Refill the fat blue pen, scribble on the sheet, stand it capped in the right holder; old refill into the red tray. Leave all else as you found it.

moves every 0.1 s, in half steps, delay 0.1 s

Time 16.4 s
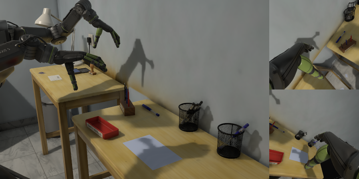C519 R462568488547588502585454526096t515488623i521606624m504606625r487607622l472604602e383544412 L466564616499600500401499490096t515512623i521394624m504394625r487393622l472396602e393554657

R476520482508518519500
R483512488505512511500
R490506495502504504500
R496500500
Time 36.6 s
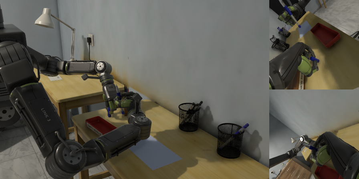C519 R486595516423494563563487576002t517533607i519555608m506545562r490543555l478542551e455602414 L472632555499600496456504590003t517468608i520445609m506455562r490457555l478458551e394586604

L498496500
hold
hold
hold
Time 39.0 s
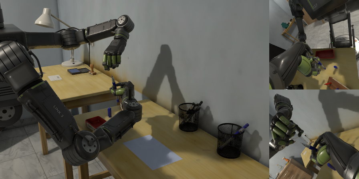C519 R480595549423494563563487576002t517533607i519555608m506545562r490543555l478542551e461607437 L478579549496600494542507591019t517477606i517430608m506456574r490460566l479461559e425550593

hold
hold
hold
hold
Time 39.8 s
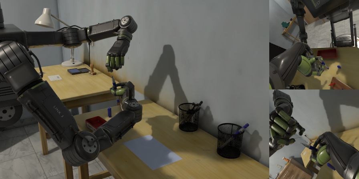C519 R480595549423494563563487576002t517533607i519555608m506545562r490543555l478542551e461607437 L480579547496600494541507591019t517477606i517430608m506456574r490460566l479461559e427548592

R498498500497498510500t501509496i503489491m500500501 L498510500t501495500i501505500
R498498502494498520500t502514493i504485488r500500501 L498522500
R498500502492498523500t502515493i504484488 L498528500i501505500
R496500502494498522500i504483488 L498526502t500498500i500505500
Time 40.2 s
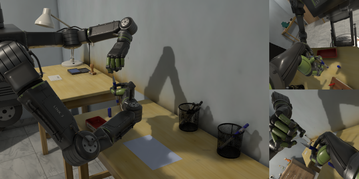C519 R480595549423490563563493577002t518533607i519555608m506545563r490543556l478542551e461606437 L480582547496600494542507591014t517474607i518433608m506456574r490460566l479461559e427550592

R496498502497498514500 L496526502500498498500t500499500i500505500
L496526500t500498500i501505500
L498526500t500497500i501505500
L498524500t500496500i501505500
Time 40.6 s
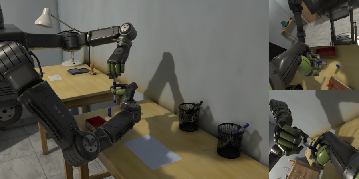C519 R480595549423483562563502578002t518533607i519555608m506545563r490543556l478542551e461606436 L480588547497600494541506591009t518471607i518439608m506456574r490460566l479461559e426553592

L498514500t500496500i500505500
Lt500500499i500505500
Lt500502500i500505500
Lt500498498i500503498
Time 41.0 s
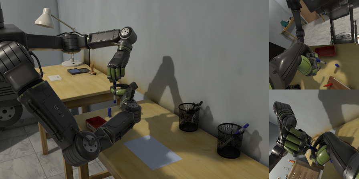C519 R480595549423484562563502578002t518533607i519555608m506545563r490543556l478542551e461606436 L480592547497600494541506591003t518468607i519444608m506456574r490460566l479461559e425555592

Lt501490496i502507495m500500498r500500498l500499498
R498498500500504500500 L498498500500494500500t502484493i503511492m500500497r500500497l501500497
R496498498498520500500 L498498500500458500500t502485492i503513491m500500497l501499497
R496500498498540500500 L498498502500420500500t502484492i503515490m500500497r500500497l501499497e442514565
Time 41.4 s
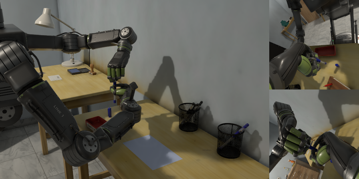C519 R480595549424483563563502577002t518533607i519555608m506545563r490543556l478542551e461606436 L480592547497600494539506592001t518467606i519445608m506456572r490460564l479461558e425555592

R494498497500548500500 L496498504500400500500m500500497r500500497
R494498497500550500500 L496496504500398500500m500500497l500500498
R496498498500548500500 L498498502498402500500m500500497r500500497l500500498
R498498498500544500500 L500498500498410498500e448482541
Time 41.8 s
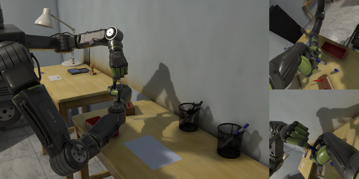C519 R480595550448484584585503553002t518533607i519555609m506545563r490543556l478542551e453610428 L480592547501600495475505597000t517466606i519445608m506456568r490460561l479460555e411558606

R500498498500540500500 L500498500500418498500m500500497r500499497l500499498
R498498498500538500500 L498498500500424500500
R498498498500536500500e479514510 L496498500500426500500m500500497r500499498l500499498
R498498498500536500500 L496498500500424500500
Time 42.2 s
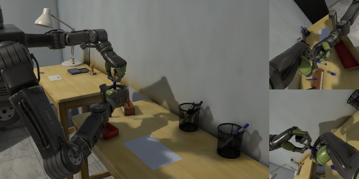C519 R481595550475484596597502525002t518533607i519555609m506545563r490543556l478542551e450610426 L480592548504600496423505564000t517466606i519445609m506456565r490459558l478459553e403554613

R498498498500540502500 L496500500500420500500
R498498500500542502500 L496500500500414500500m500499499r499499499
R498498500500546500500 L498498502502406500500
R498500500500550500500 L498500500502398502500
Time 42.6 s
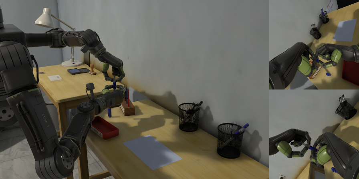C519 R481595549503484599600503497002t518533607i519555609m506545563r490543556l478542551e441616431 L480592548506600499401506511000t517466606i519445609m507456563r490459557l478459551e406553611

R498500500500550500500 L496500500502396500500
R496500500500550500500 L494498497502396500500e579476425
R496498502500550500500 L494498497502398502500e575438423
R498498502500548500500e463506549 L496498500502398502500e565418422
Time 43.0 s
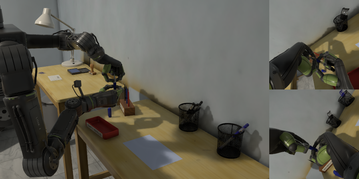C519 R482596549538484591592503462002t518533607i519555609m506545563r490543556l478542551e426622444 L480592548505600503420506440001t517466606i519445609m506455563r490458556l478459551e420552599

R498498502500548500500 L496498500502398502500e556422419
R498496504500548500500e476496582 L496496500504404502500e543430422
R496496502500530500500 L496494500502438502500e525456448
R496496500500510500500 L496494500502476500500
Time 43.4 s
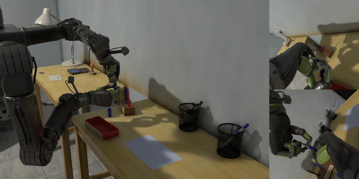C519 R483596548568484572573502432002t518533607i519555609m506545563r490543556l478542551e418622461 L479592549501600506480506402001t518466606i519445608m506455563r490458556l478459551e432536583

hold
hold
L500496500t502489494i503512492r500499499e498494502
L500494500t501496498i501504497r500499500e498482498
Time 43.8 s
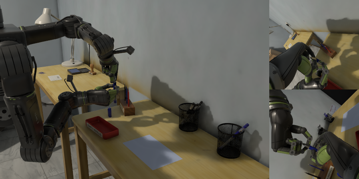C519 R482595548571484569570502429002t518533607i519555609m506545563r490543556l478542551e418621463 L479591549500600507491507401001t518466606i519445609m506455563r490458556l478459551e433534580

L498492498t500501500i500499500r500501500e498482498
R500498500500498500500e512500495 L498488498500506500500t500504500i500497500r500501500e496472500
R502500498502480500500e543502464 L500490500498542500500t500506501i500495500e480450518
R502498498502460500500e565500430 L500492502498580500500t499509500i499488499m500501505r500500503l500500503e462448547
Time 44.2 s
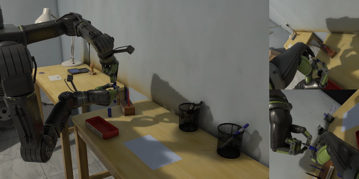C519 R482595548570484569570502429002t518533607i519555609m506545563r490543556l478542551e419621463 L479590549500600507489507401003t518467607i519443609m506455563r490458556l478459551e433530580

R502498498500452500500 L498494500500598500500t499504500i499491499m500501506r500501504l500501503e452472568
R502498500500450500500 L500494498500602498500t500500499i499495499m500500507r500501508l501502506
R502498498500450500500 L500494500498602498500m500500506
R502496498500452500500 L500494500498600500500m500500505l500500503
